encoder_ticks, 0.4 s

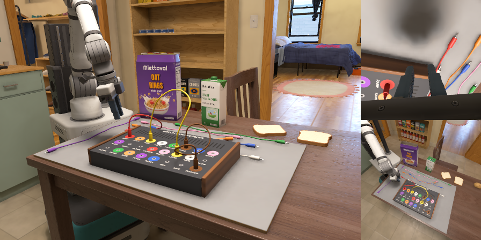R joints 13 13 117 15 52 -64, 492 -52 114, 3 20 -98, -67 74 13, 22. Torso joints 341. Base. Camera 1381 -498 392, -74 61 -30, 64 77 -3
2194,2199,3377,2221,2636,1320,22,341,0,0,2048

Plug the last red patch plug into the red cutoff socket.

2013,2299,3296,1976,2831,1781,22,341,0,0,2048
